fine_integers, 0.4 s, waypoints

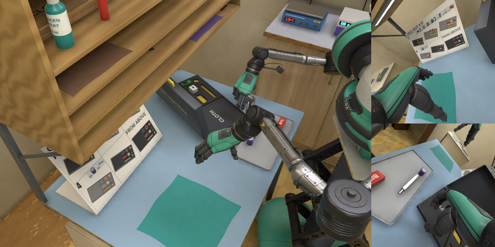R 369 -318 885, 9 -8 -99, 42 91 -4, 43, tips 15 18 124, 24 76 125, 6 76 125, -10 40 66, -21 39 60. L 489 99 1021, 0 0 -100, -100 0 0, 96, tips 15 12 123, 21 -106 124, 4 -106 125, -13 -107 122, -28 -104 102. Base. Camera 536 775 1846, 6 -70 -71, -100 -8 0
36940,-31791,88523,6467,29676,-900,4322,1512,1759,12418,2361,7602,12520,592,7558,12478,-973,4048,6603,-2099,3894,5959,48857,9929,102060,22215,-22194,-12,9600,1512,1202,12308,2105,-10569,12422,400,-10624,12529,-1251,-10686,12156,-2812,-10441,10219,0,0,0

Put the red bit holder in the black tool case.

30141,-27777,88232,-2334,29690,-665,4292,1527,1765,12420,2360,7613,12520,591,7562,12474,-977,4058,6611,-2075,3885,5955,48865,9925,102058,22224,-22196,-2,9600,1512,1202,12308,2106,-10569,12422,400,-10624,12529,-1251,-10686,12156,-2812,-10441,10219,11,-3,2
